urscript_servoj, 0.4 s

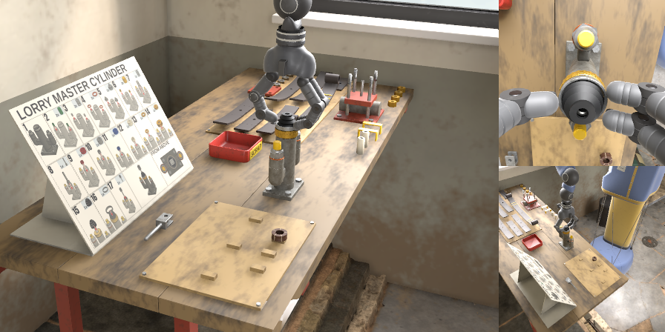R joints 120 30 -127 111 -63 16 7, 724 -167 155, 0 -1 -100, -93 36 -1, 43, tips 0 -33 159, 15 32 160, -15 32 160. Torso joints 685. Base. Camera 775 1106 629, 2 -91 -41, -100 -3 2
servoj([2.0940, 0.5319, -2.2179, 1.9395, -1.0938, 0.2813, 0.1233])
rq_move(184)
set_thumb([0.000, -0.033, 0.159])
set_index([0.015, 0.032, 0.160])
set_middle([-0.015, 0.032, 0.160])
set_torso([0.685])
set_base([0.000, 0.000, 0.0000])

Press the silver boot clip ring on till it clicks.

servoj([2.0985, 0.5332, -2.2149, 1.9432, -1.0970, 0.2848, 0.1257])
rq_move(177)
set_thumb([0.000, -0.035, 0.159])
set_index([0.015, 0.033, 0.160])
set_middle([-0.015, 0.033, 0.160])
